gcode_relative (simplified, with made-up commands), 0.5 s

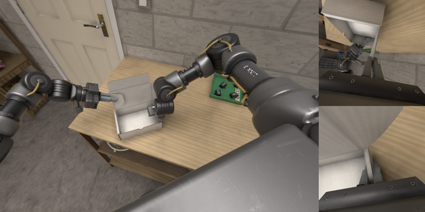R 541 -200 23, 52 -5 -85, -10 -100 0, 9. L 598 -15 155, -13 -86 -49, 99 -15 1, 5. Base. Head -24 53. Camera 116 -30 666, 55 -25 -80, -41 -91 0

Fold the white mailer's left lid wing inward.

T1 G91 G1 X-5.2 Y-0.5 Z15.0 A-0.7 B-0.2 C0.3 S29.9
T2 G91 G1 X0.0 Y0.0 Z0.0 A0.0 B0.0 C0.0 S0.0
